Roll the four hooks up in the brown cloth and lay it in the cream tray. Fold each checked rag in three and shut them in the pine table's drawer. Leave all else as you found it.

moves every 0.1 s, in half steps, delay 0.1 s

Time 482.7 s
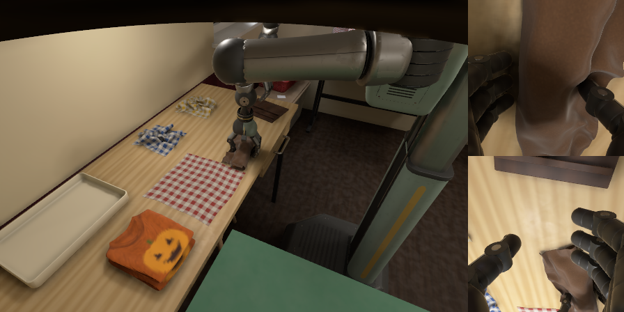C540 R526631514488599506588514455048t500466645i523532646m500532647r477532646e585523549 L511663452502600500401502516063t500541645i523460647m500460647r477460646e501551391

Lt500498500i500502500m500502500r500502500
Li500501500m500501500r500501500
L503500498t500495500i500502500m500502500r500502500
Lt500497500i500503500m500503500r500503500
Li500501500m500501500r500501500
Lt500494500i500503500m500503500r500503500
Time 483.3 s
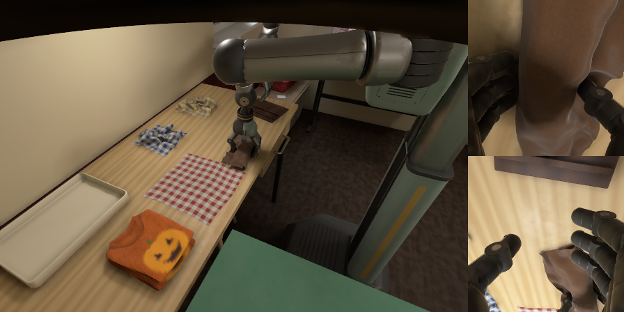C540 R526631514488599506588514455048t500466645i523532646m500532647r477532646e585523549 L511663452502600500401502516059t500539645i523463647m500463647r477463647e501551391

Lt500497500i500503500m500503500
Li500502500m500502500r500501500
Lt500494499i500504499m500504499r500503499
Lt500499500i500501500m500501500r500501500
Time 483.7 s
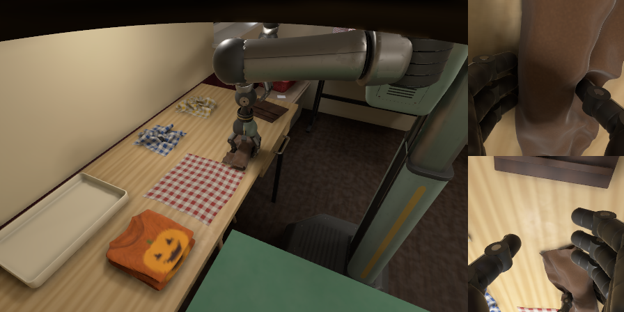C540 R526631514488599506588514455048t500466645i523532646m500532647r477532646e585523549 L511663452502600500401502516054t500537645i523465647m500465647r477465646e501551391

Lt500496500i500502500m500502500r500502500
Lt500495499i500503500m500503500r500503500
hold
Lt500496500
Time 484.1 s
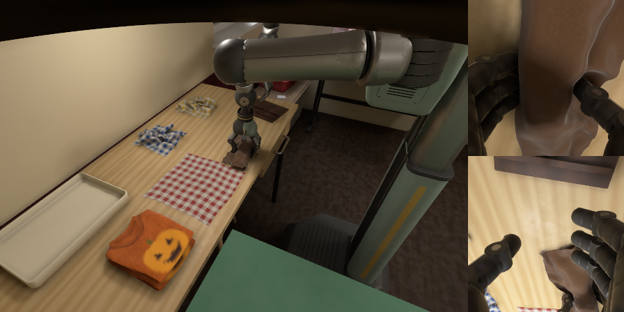C540 R526631514488599506588514455048t500466645i523532646m500532647r477532646e585523549 L511663452502600500401502516049t500534644i523467647m500467647r477467646e501551391

hold
hold
Lt500499500
L503500498501502497500
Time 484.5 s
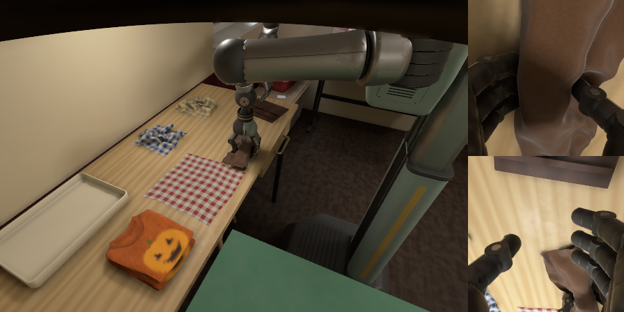C540 R526631514488599506588514455048t500466645i523532646m500532647r477532646e585523549 L511663452502600499401502516047t500532645i523468647m500468646r477468646e501551391

L505500497501504497500
L509500495500506500500t500499500
L511500496500506500500
L511500496500506500500t500500501
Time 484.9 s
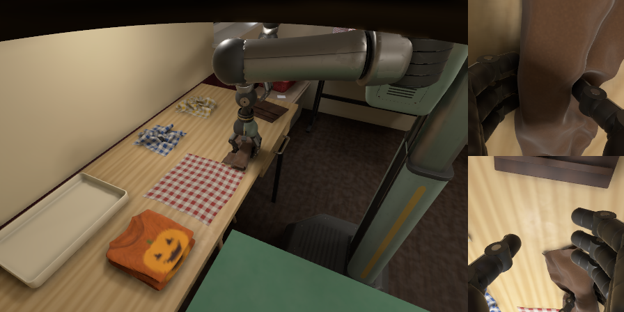C540 R526631514488599506588514455048t500466645i523532646m500532647r477532646e585523549 L512663452502600500402503519047t500533645i523469646m500468646r477468646e500551391

L513500495500506500500
L513500495500508500500
L515502494499508498500
L516502495499506498500t500499499
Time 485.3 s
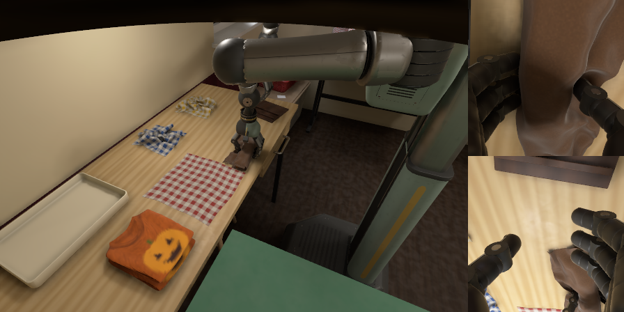C540 R526631514488599506588514455048t500466645i523532646m500532647r477532646e585523549 L514663451502600500403502524048t500534645i523469646m500469646r477468646e500551391

L518502494499506498500
L518502494499506498500
L517500493500506500500
L517500493500506500500e500494504
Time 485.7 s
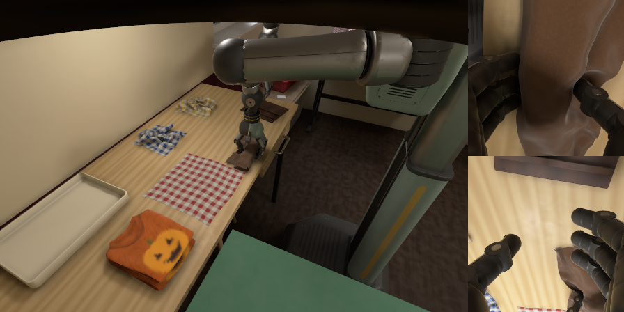C540 R526631514488599506588514455048t500466645i523532646m500532647r477532646e585523549 L517663450502600499404502528048t500534645i523469646m500469646r477468646e500551391

L515500494500506500500
L516500495499508498500
L516500495499506498500
L517500493500506500500
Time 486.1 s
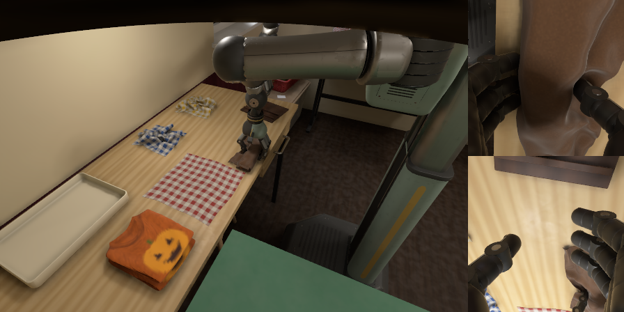C540 R526631514488599506588514455048t500466645i523532646m500532647r477532646e585523549 L520663449502600499406503533048t500534644i523469646m500469646r477468646e501550391

L517500493500506500500
L515500494499506498500
L513500495499506498500
L513500495500506500500
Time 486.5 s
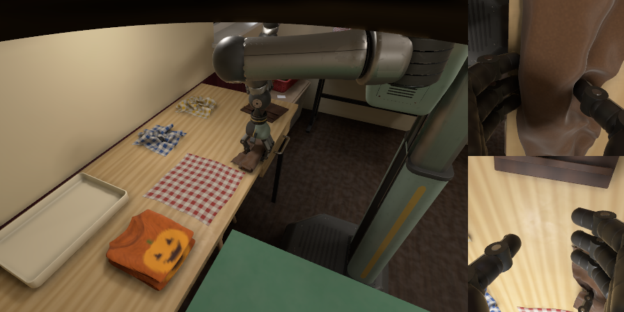C540 R526631514488599506588514455048t500466645i523532646m500532647r477532646e585523549 L523663448502600499407503537048t500534644i523469646m500469646r477468646e501550391

L511500496500506500500
L511500496500506500500
L509500495500506500500
L507500496502506499500
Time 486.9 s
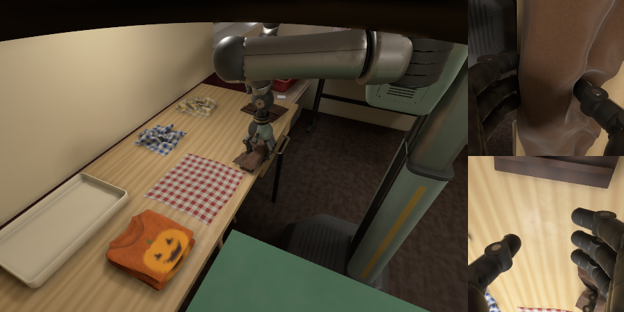C540 R526631514488599506588514455048t500466645i523532646m500532647r477532646e585523549 L525663448502600499409502541048t500534644i523469646m500469646r477468646e501550392

L505500497
hold
hold
L503500498
L505500497i500499500m500499500r500500501
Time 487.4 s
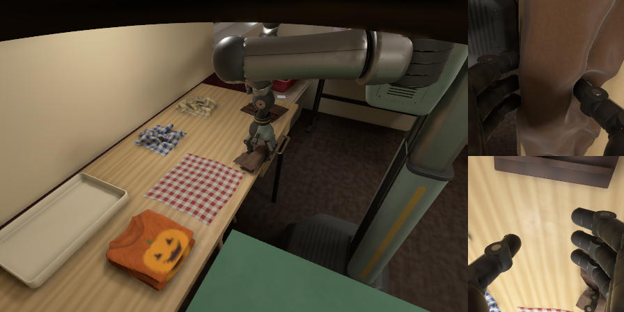C540 R526631514488599506588514455048t500466645i523532646m500532647r477532646e585523549 L526663447502600500410502543048t500534644i523469646m500469646r477468646e500550391

L507500496t500502500i500497500m500497500r500497500
L507500496r500498500
L507500496t500505500i500494500m500494500r500494500
L505502497499500503500t500505500
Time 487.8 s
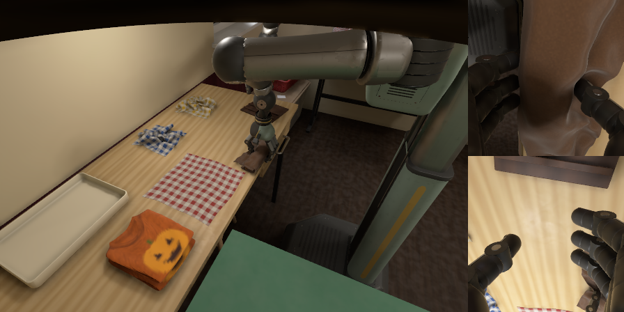C540 R526631514488599506588514455048t500466645i523532646m500532647r477532646e585523549 L527663447502600500410502543051t500536644i523467646m500467646r477467646e500551391

L505502497502500508500t500505501
L503504498504500511500r500499500
L502506496507500512500
L502506496507500512500
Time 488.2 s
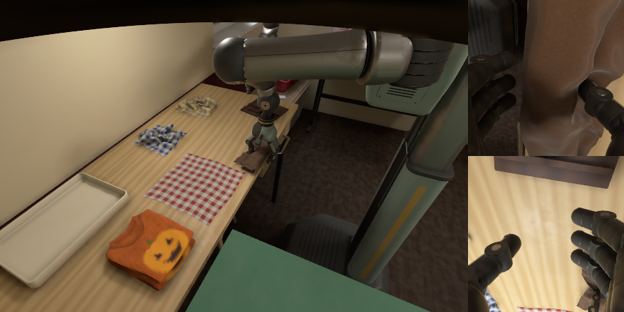C540 R526631514488599506588514455048t500466645i523532646m500532647r477532646e585523549 L527663447497600501410497543059t500540645i523463646m500463646r477462647e501551392

L503504498505500513500
L503504498505500513500
L503506498507500512500t500499500
L503504498507500512500i500501500m500502500r500502500
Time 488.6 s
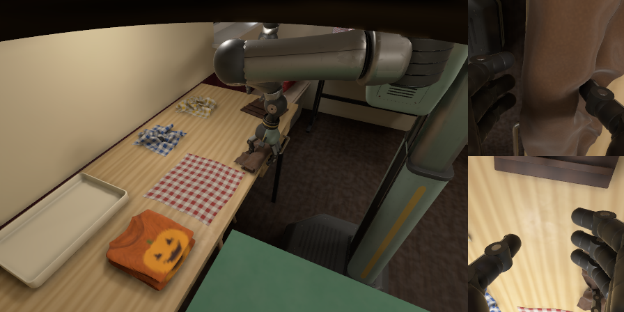C540 R526631514488599506588514455048t500466645i523532646m500532647r477532646e585523549 L528664446487599506411486543061t500541645i523463646m500463646r477462647e501552392

L504502500505500509500m500501500r500501500
L503500501503500505500t500495499i500502500m500502500r500502500
L503500498502500503500t500499500i500501500
L503500498502500503500t500496500i500504500m500504500r500504500
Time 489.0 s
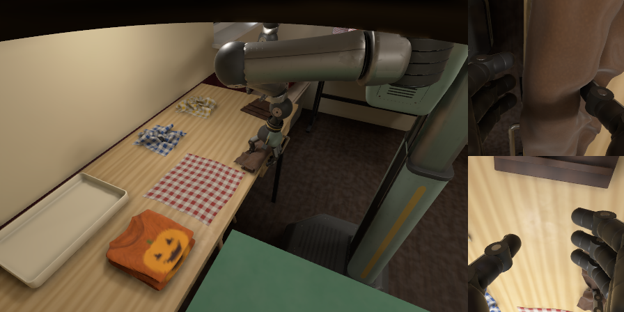C540 R526631514488599506588514455048t500466645i523532646m500532647r477532646e585523549 L528665447481598509412479542059t500541645i523463646m500463646r477463647e501554393

L503500498502500503500t500499500i500501500m500501500r500501500
L505498497500500504500t500495500i500502500m500502500r500502500
L505498497500500504500t500499500
L505500497502500503500t500495500i500505500m500505500r500505500
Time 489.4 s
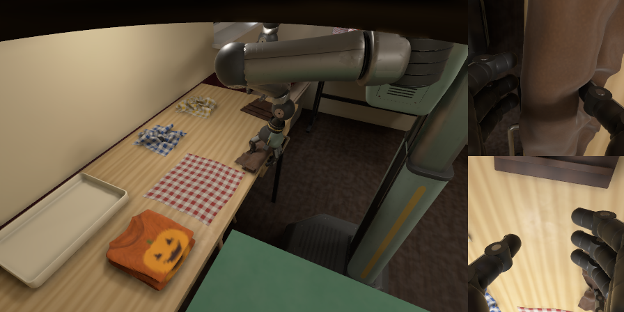C540 R526631514488599506588514455048t500466645i523532646m500532647r477532646e585523549 L528665446478597510413475542054t500538645i523465646m500466646r477466647e502554394

L505500497502500503500t500495500
L504498495502500503500i500505500m500505500r500505500
L505498497502500503500t500495500i500504500m500504500r500504500
L505500497502500503500t500495500i500504500m500504500r500504500
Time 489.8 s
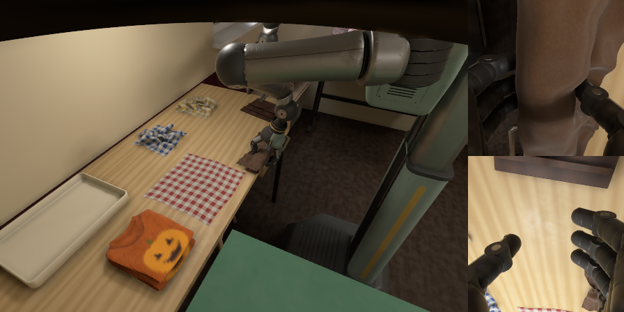C540 R526631514488599506588514455048t500466645i523532646m500532647r477532646e585523549 L529665446476596512413473541047t500535645i523469647m500470647r477470647e502555395

L507500496502500503500t500495500
L507498496503500505500t500497500i500501500m500501500r500501500
L506498499503500505500t500494499i500503500m500503500r500503500
L505500497502500503500t500493498i500504499m500504499r500504499
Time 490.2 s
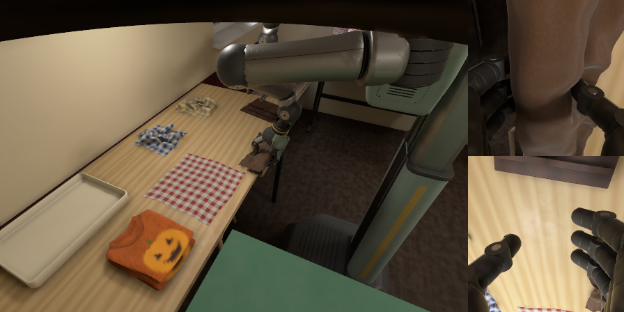C540 R526631514488599506588514455048t500466645i523532646m500532647r477532646e585523549 L530665445473595513414469541039t500530645i523473647m500473646r477473647e502556396

Lt500493498
L502500496501500502500t500494498i500504499m500504499r500504499
L502498499t500495499
hold
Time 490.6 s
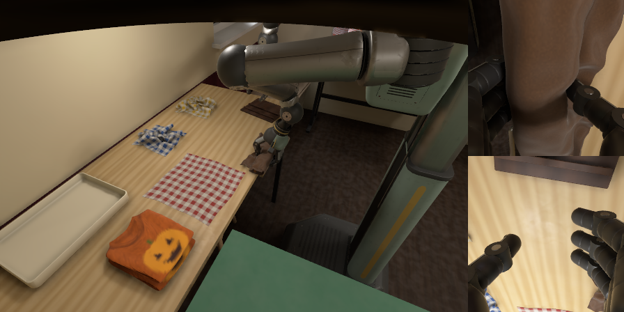C540 R526631514488599506588514455048t500466645i523532646m500532647r477532646e585523549 L530665445471595514415467540031t500525644i523477646m500476646r477477646e502556396

Lm500502500r500502500
Lt500497500i500502500m500502500
Lt500498500i500501500
Lt500499500
